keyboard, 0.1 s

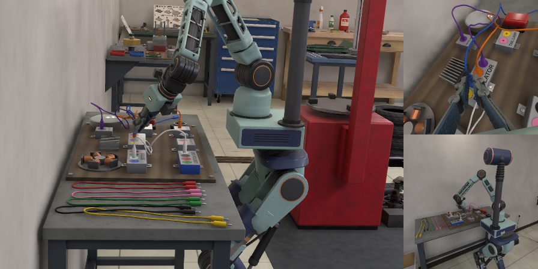R -174 457 1801, -49 73 47, 70 1 71, 10. Base. Camera 548, 1 25 97, 100 -5 0

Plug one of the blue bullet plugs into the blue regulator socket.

> f2 x10
